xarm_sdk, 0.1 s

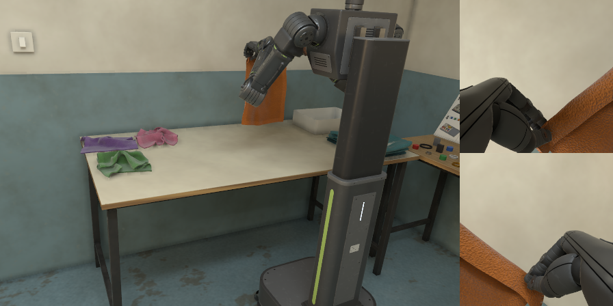R 601 -106 445, 67 0 -74, 74 0 67, 0, tips 9 36 104, 16 38 104, 2 50 106, -10 39 103, -23 40 92. L 601 97 442, 67 0 -75, -75 0 -67, 2, tips 13 -26 104, 16 -41 105, 5 -40 106, -10 -39 102, -23 -40 92. Base. Camera -1069 1045 658, 83 -43 -36, -44 -90 6
right.set_servo_cartesian([601.0, -105.7, 444.8, 137.9, 0.2, 90.0])
right.set_gripper_position(0)
right.move_thumb(9.0, 36.2, 104.0)
right.move_index(16.1, 37.9, 103.9)
right.move_middle(2.3, 50.2, 105.9)
right.move_ring(-10.2, 39.2, 102.5)
right.move_little(-23.2, 40.3, 91.8)
left.set_servo_cartesian([601.4, 97.3, 442.2, -138.2, -0.1, -89.9])
left.set_gripper_position(16)
left.move_thumb(13.4, -26.5, 104.2)
left.move_index(16.4, -41.3, 105.1)
left.move_middle(5.4, -39.8, 106.3)
left.move_ring(-10.4, -38.7, 102.5)
left.move_little(-23.5, -39.7, 91.9)
base.move(0.0, 0.0, 0.0)

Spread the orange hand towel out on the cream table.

right.set_servo_cartesian([601.6, -105.3, 412.0, 137.9, 0.2, 90.0])
right.move_thumb(15.3, 55.0, 96.0)
right.move_index(16.6, 29.6, 100.6)
right.move_middle(3.6, 43.2, 103.5)
right.move_ring(-10.1, 39.2, 102.3)
left.set_servo_cartesian([602.0, 97.7, 409.4, -138.2, -0.1, -89.9])
left.set_gripper_position(0)
left.move_thumb(14.5, -45.5, 96.7)
left.move_index(16.4, -29.9, 100.0)
left.move_middle(4.3, -32.9, 102.5)
left.move_ring(-10.4, -39.4, 102.5)
left.move_little(-23.3, -40.5, 91.9)
base.move(-0.1, 0.1, 0.0)
